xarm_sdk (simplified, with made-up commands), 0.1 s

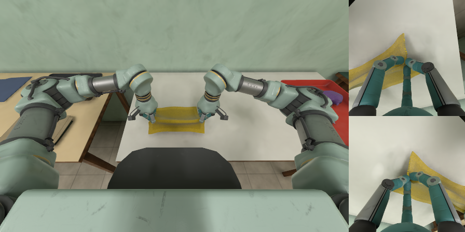R 428 -147 105, 0 0 -100, 0 100 0, 1, tips 0 -1 147, 12 8 146, -8 6 145. L 427 119 105, 0 0 -100, 0 100 0, 7, tips 0 4 147, 12 -8 146, -13 -7 145. Base. Head 0 54. Camera 99 0 588, 58 0 -82, 0 -100 0
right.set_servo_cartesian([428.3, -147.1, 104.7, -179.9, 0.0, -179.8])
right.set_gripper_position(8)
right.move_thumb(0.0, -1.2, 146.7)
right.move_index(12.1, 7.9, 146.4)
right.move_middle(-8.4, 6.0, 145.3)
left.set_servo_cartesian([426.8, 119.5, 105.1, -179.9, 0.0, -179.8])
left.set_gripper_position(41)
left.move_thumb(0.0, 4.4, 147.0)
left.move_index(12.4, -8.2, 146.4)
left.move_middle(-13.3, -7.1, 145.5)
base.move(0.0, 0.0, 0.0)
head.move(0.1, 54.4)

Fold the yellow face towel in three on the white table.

right.set_servo_cartesian([429.4, -147.2, 104.4, -179.9, 0.0, -179.8])
right.set_gripper_position(0)
right.move_thumb(0.0, 8.3, 141.3)
right.move_index(0.6, 0.4, 140.0)
right.move_middle(0.3, 0.4, 139.8)
left.set_servo_cartesian([427.8, 118.4, 104.9, -179.9, 0.0, -179.8])
left.set_gripper_position(0)
left.move_thumb(0.0, -5.2, 141.9)
left.move_index(1.2, -0.5, 140.9)
left.move_middle(-3.8, -1.9, 140.8)
base.move(0.0, 0.1, 0.0)
